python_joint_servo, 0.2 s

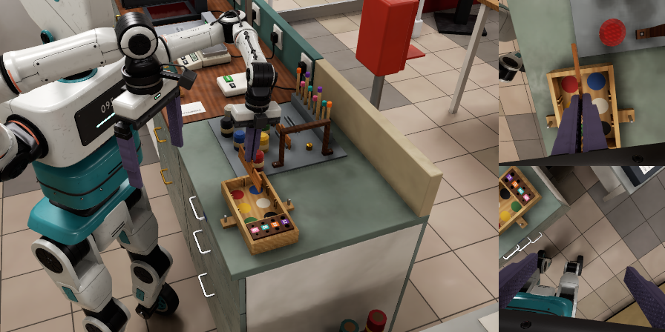R joints 152 25 -123 82 -37 100 -135, 410 -158 422, 0 0 -100, 0 -100 0, 128. L joints 101 57 -97 110 103 -88 9, 413 237 144, -7 -10 -99, 68 72 -12, 4. Torso joints 401. Base. Camera 905 -733 1024, -35 68 -64, 89 45 -1
right.servo_j([2.656, 0.436, -2.146, 1.436, -0.649, 1.737, -2.356])
right.gripper.move(0.128)
left.servo_j([1.766, 0.990, -1.699, 1.913, 1.804, -1.532, 0.158])
left.gripper.move(0.004)
torso.move(0.401)
base.move(0.000, 0.000, 0.000)

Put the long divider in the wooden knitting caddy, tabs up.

right.servo_j([2.656, 0.435, -2.145, 1.434, -0.647, 1.739, -2.356])
left.servo_j([1.748, 0.858, -1.718, 1.796, 1.811, -1.488, 0.172])
left.gripper.move(0.000)
